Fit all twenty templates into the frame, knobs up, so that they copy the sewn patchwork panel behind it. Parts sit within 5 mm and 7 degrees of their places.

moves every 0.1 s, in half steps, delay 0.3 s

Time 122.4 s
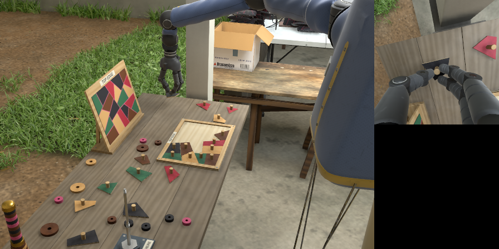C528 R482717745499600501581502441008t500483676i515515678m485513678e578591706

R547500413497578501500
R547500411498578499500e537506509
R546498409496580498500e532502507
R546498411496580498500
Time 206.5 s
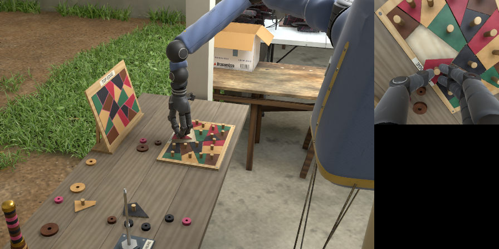C528 R491725654499600500561500420007t500484676i515514679m485514678e570583703

hold
R502496501
hold
R503496499
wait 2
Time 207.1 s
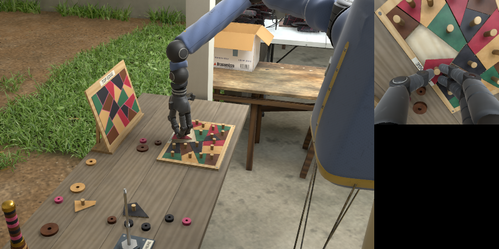C528 R491725654499600500561500420007t500484676i515514679m485514678e570583704

hold
R503502497500504500500
R504506495500508500500
R502510494
R502510496
R500508496
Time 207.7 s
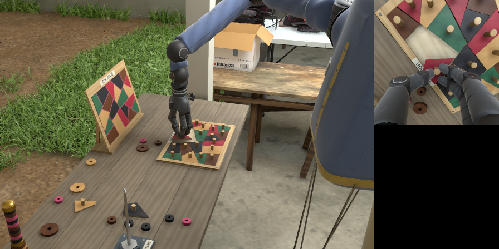C528 R492725654499600500560500420007t500484676i515514679m485514678e571583704

R499502493
R497498492502500501500
R497498492
hold
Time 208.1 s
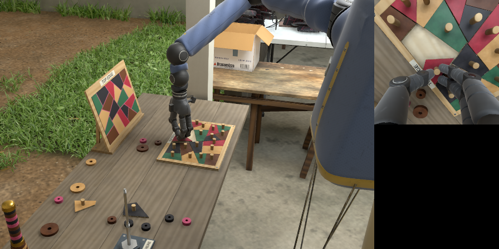C528 R492728653499600500558500418007t500484676i515514679m485514678e570585703

R502500496t500501500i500498499
Rt500501500i500499500
Rt500499500i500501500m500501500
R501498498t500498500i500503500m500503500
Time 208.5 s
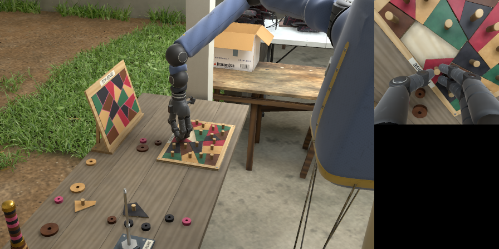C528 R491728652499600501558501418007t500484676i515514679m485514678e568585703

Rt500496500i500504500m500504500
Rt500496500i500504500m500504500
Ri500505500m500503500
Rm500502500
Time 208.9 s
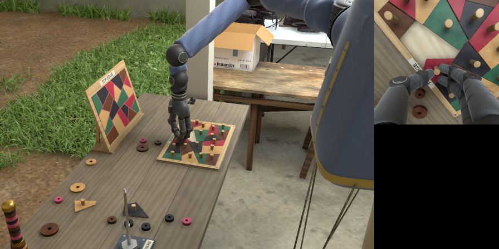C528 R491728653499600501558501418009t500483676i515515679m485515678e568585703

Ri500502499m500502500
hold
hold
R502498496
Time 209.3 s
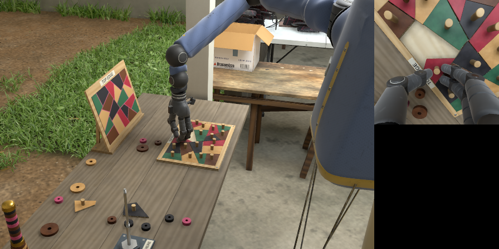C528 R491729653499600501558501418018t500479677i515520679m485519678e568585703

hold
Ri500499500
hold
R501494498
R501486498
R501476498
R502462496
R499452491500498500500
